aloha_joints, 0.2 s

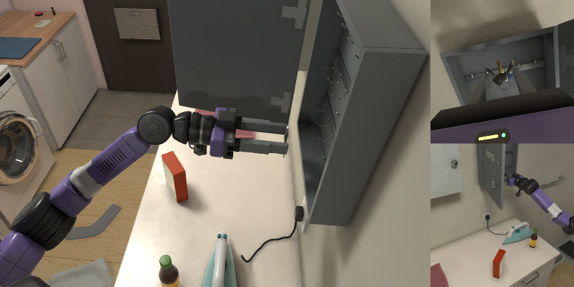R joints -115 92 51 61 76 44 -153, 509 775 1380, 81 58 -7, -59 81 -1, 50. Torso joints 360. Camera 749 310 1850, -49 53 -69, 75 67 -1
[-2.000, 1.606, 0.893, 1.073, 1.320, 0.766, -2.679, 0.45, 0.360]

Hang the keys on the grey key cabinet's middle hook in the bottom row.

[-1.955, 1.604, 0.902, 1.027, 1.324, 0.748, -2.655, 0.36, 0.360]
